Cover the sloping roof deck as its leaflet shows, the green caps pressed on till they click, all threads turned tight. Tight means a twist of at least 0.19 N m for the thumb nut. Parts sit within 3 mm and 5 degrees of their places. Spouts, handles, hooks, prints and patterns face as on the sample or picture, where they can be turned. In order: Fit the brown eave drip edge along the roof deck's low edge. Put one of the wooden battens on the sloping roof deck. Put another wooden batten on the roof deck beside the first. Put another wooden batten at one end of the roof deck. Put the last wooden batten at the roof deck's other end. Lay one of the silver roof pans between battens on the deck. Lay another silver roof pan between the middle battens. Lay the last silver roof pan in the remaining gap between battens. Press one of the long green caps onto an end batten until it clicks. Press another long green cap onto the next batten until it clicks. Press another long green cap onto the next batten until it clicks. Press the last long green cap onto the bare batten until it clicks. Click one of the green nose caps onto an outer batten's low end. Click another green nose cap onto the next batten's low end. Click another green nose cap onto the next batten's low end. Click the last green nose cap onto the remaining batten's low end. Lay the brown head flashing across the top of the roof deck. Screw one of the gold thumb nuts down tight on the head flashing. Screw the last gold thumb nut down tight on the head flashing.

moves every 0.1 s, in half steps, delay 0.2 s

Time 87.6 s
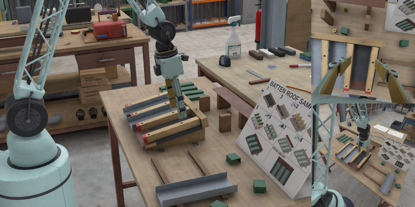C522 R514667633514599506526502403099e435489604

R529508388493502504500
R528508389493500504500
R528508389493500504500
R529508388493502504500
R529508388493502504500
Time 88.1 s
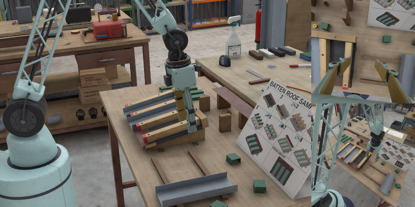C522 R521669604509599505526503404099e442491590

R528508389493500504500
R528508389492500503500
R528508389492500503500
R531508389493500504500
R529508388493500504500
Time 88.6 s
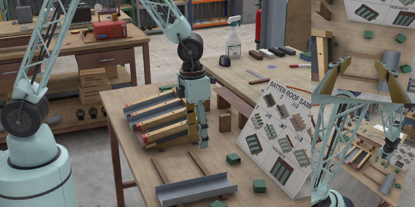C522 R528670575505600504526502403099e450495576

R529512390493500504500
R528518396493502504500
R523534418493502504500
R514550448494500502500
R507552474
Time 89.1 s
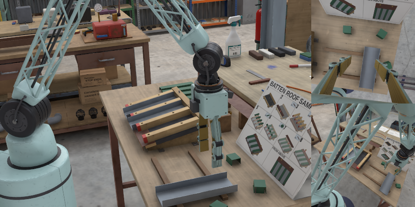C522 R536674547500600503526502403099e459502562

R502542492
R500524500
hold
hold
hold
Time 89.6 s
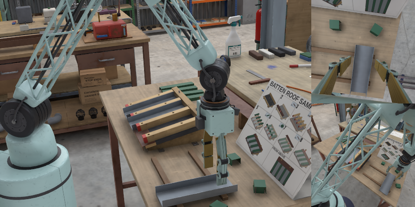C522 R537684542500600501526501403099e465507560

R504514502
R505526504497500499500
R504530502
R501522502
R499512498
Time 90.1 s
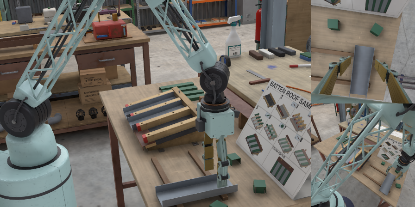C522 R537687542500600499526499403099e468509560

R500506500
hold
R500500500500500500477
hold
hold
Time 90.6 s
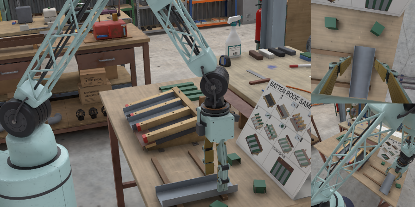C522 R537689542500600499526499403099e469510560

hold
hold
hold
R500496500
R500474500
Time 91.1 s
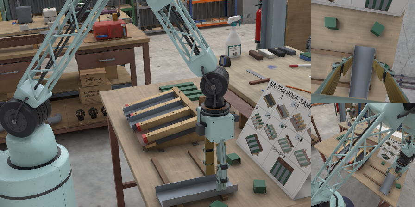C522 R537689542500600499526499403084e469510560

R499450506
R493430526502500499500
R486426552
R478440579501500497500
R472462600501500497500
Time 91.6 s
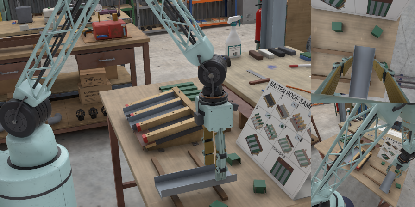C522 R536679545502600500526499403084e463505562

R469476606502498496500
R470476608505498497500
R469476606506500498500
R469478606506500498500
R469476606506500498500
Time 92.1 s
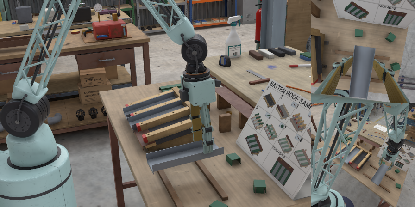C522 R528668575507600499526497403084e446494580

R469474606507500496500
R469474606
R469476606506498498500
R470478608506498498500
R470476608507498496500
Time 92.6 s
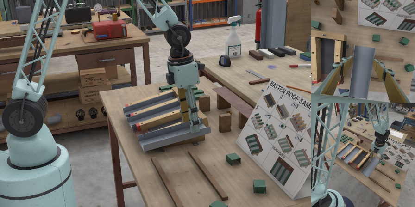C522 R521662600511599500525498403084e436489590

R471474610507500496500
R471478610505500497500
R473486606506498498500
R477496594506498498500
R489522567
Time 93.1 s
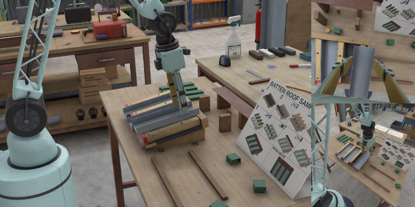C522 R512656631517599502525497403084e424485602

R497542543
R505546518
R503532505503500501500
R504516499
hold
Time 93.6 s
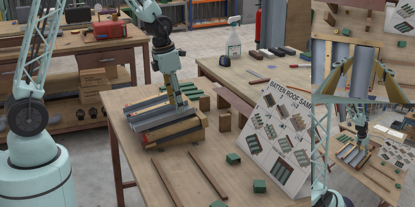C522 R511664641517598504526500403084e430488609

hold
hold
R500504500506498506500
R502508499512498507500
R505510497510498505500
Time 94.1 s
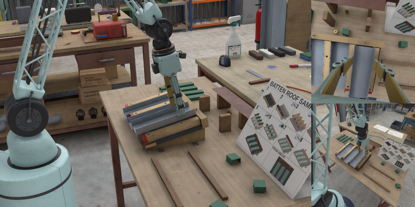C522 R511665641516599506526501403084e431488608

R503506498
R502504499
R501504497
hold
R501502497
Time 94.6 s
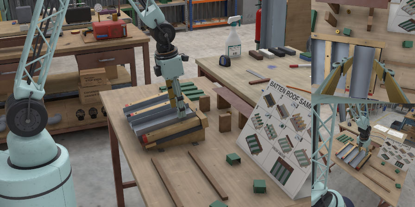C522 R512667641514598510527506404084e433489607

R500504500
R501508502497500499500
R499510503494502499500
R501510504491502497500
R501512504492502495500
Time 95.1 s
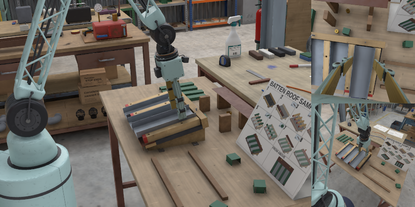C522 R512669641515599509526504404084e435490608

R501512504494500494500
R498510501
R499510503501500497500
R506506501
R507504500
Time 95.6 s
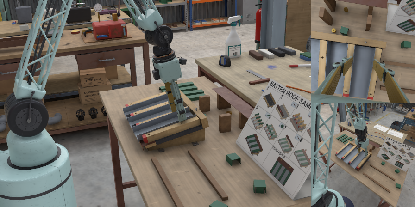C522 R512672642519598504526499403084e435491611

hold
R503500501
hold
hold
R501500502499500498510
R501500502499500498509
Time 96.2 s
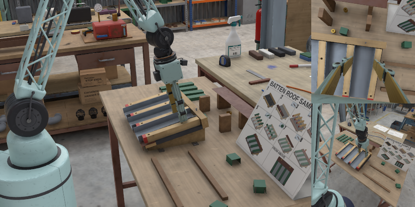C522 R513672642519598505526500403084e437491611

hold
hold
hold
hold
R498488501
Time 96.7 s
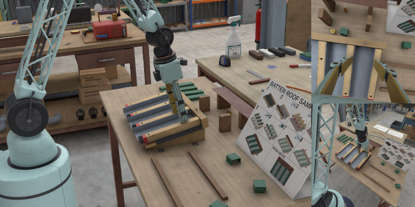C522 R513672642519598504526499403094e437492612

R495468503
R496458519501500502460
R503466546501500504460
R512482573498500508460
R519490595497500509500
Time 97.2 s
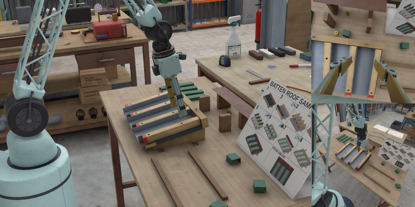C522 R513666645519598505526500403094e432489611

R523494605498498511461
R521496606499498510500
R522496607501500509500
R522494607501500509500
R521494606502500511500
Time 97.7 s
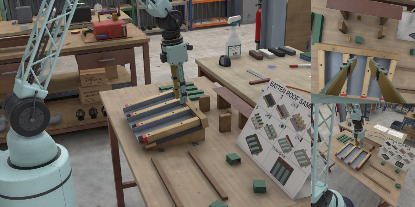C522 R518663670510599501526498403047e438495623

R521494606502500511500
R521494606501500509500
R522496607501498509500
R522496607501500509500
R524496606501500509500
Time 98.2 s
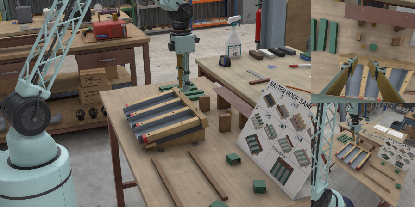C522 R523661698501600498525498403046e447505640

R524496606501500509500
R524498606504500509500
R524502606502500511500
R524508606500500514500
R521528601502500513500
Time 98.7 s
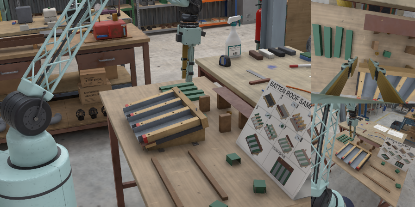C522 R530659729490599495526498403046e459524661

R517554589503500508500
R510574570
R506592546503500501500
R503590522
R501578509
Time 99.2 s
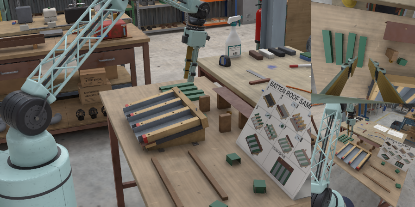C522 R533674750483598493526498403046e469547678

R497558499
R499540498
R501522497
R502508499
hold
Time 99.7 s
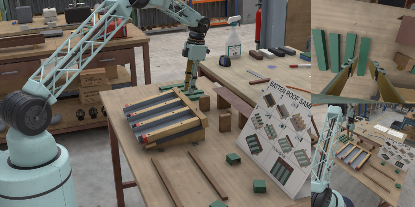C522 R533688751483598494526499403046e472552681

R500500500502500499500
hold
hold
R497514499
R496528501
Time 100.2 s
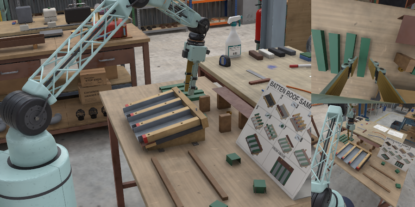C522 R533688751484599496526500403046e471552680

R496534501
R496528501
R496522501
R496520501
R497512499
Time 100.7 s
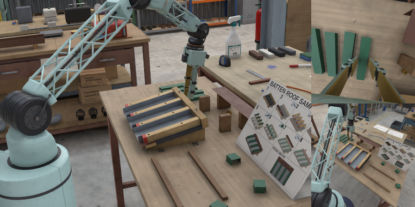C522 R532695751483599495526500403046e472554682

hold
hold
R500500500500500500481
hold
hold
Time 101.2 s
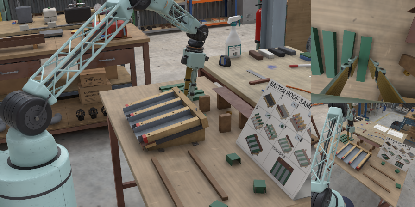C522 R531697751484599495526500403045e472555682

hold
R500496500
R500476500
R500448500
R501416497
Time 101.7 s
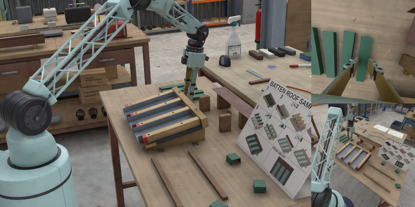C522 R531695751483599495526500403036e472554682

R498398494
R497390481
R494394466
R489408443
R485428422500500500500
